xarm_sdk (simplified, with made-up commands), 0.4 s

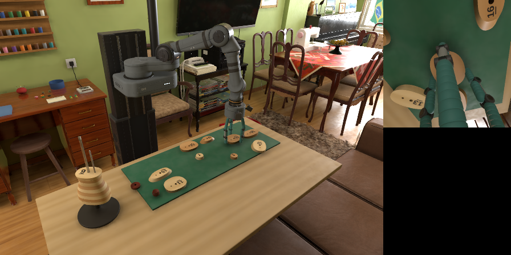R 445 321 831, 1 0 -100, -87 -49 -1, 76. Base. Camera 1224 -502 1526, -71 51 -49, 58 81 -1
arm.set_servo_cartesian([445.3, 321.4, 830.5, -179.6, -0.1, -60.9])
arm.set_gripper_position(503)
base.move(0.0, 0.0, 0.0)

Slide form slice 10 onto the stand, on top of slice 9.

arm.set_servo_cartesian([445.2, 321.4, 864.2, -179.7, -0.1, -60.9])
arm.set_gripper_position(447)
base.move(0.0, -0.2, 0.0)
